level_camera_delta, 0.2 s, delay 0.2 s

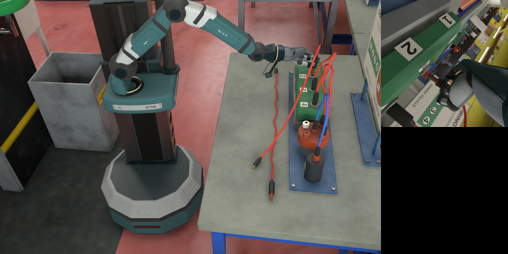R 422 871 1294, 76 7 -65, 65 8 76, 4, tips 16 32 107, 18 58 110, 7 45 62. Base. Camera 1029, -5 67 74, 100 8 0

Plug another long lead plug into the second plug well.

R500500500501500499496t502518488i506475480m500500500 B500500500
